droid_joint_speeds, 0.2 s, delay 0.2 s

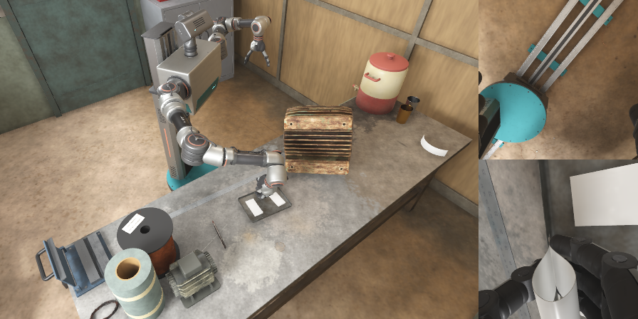R joints 89 49 -103 79 119 -87 67, 570 -369 43, -36 31 -88, 66 -58 -48, 0, tips 0 -15 144, 23 2 146, 0 4 147, -23 3 146. L joints 100 117 -83 130 -83 105 16, 231 502 203, 0 0 -100, 100 5 0, 126, tips 0 74 145, 23 -73 147, 0 -73 147, -23 -73 147. Torso joints 529. Base. Camera 842 -1308 1198, -27 66 -70, 93 38 0

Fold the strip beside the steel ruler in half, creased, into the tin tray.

[0.12, 0.17, -0.18, 0.60, -0.70, 0.41, 0.50, 1.00, 0.000, 0.000, 0.000, 0.000, 0.000, 0.000, 0.000, 0.000, 0.000, 0.000, 0.000, 0.000, 0.00, -0.01, 0.00, -0.01, 0.00, 0.00, 0.00, 0.00, 0.000, 0.000, 0.000, 0.000, 0.000, 0.000, 0.000, 0.000, 0.000, 0.000, 0.000, 0.000, -0.001, 0.000, 0.000, 0.00]
